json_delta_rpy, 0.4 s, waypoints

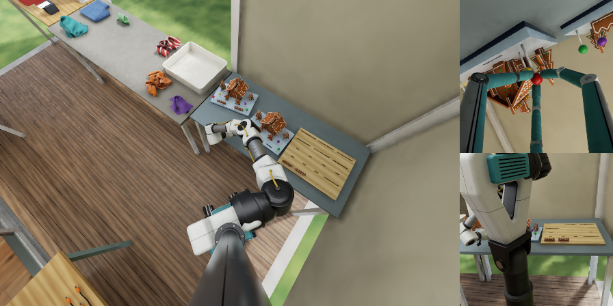R 587 -403 64, 17 -95 -26, 63 -10 77, 15, tips 0 -12 198, 12 7 199, -13 8 199. Base. Camera 28 -29 1185, 33 -14 -93, -40 -92 0

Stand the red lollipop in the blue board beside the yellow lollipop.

{"arm": {"position": {"x": 0.5, "y": 0.2, "z": -3.6}, "grip": 0.00, "thumb": {"thumb_x": 0.0, "thumb_y": 6.6, "thumb_z": -2.1}, "index": {"index_x": -12.0, "index_y": -4.1, "index_z": -3.9}, "middle": {"middle_x": 14.1, "middle_y": -7.7, "middle_z": -5.0}}, "base": {"forward": 0.1, "left": -0.1, "turn_left": 0.0}}
